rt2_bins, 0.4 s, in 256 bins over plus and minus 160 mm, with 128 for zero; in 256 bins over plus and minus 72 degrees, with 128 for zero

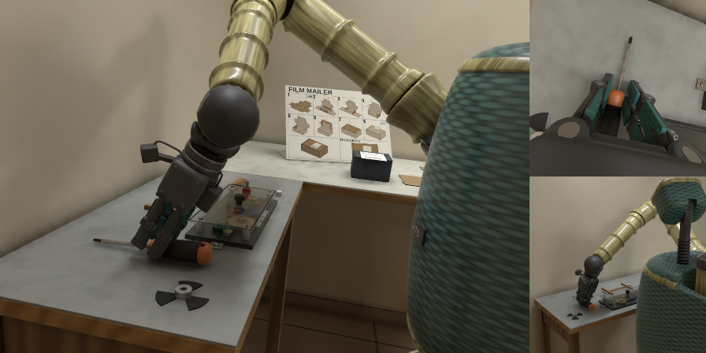R 608 31 30, 46 -7 -88, -12 -99 1, 26. Base. Camera 405 589 293, 7 -97 -25, -99 -9 9

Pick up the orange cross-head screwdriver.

0 128 128 169 128 128 128 255 128 128 128
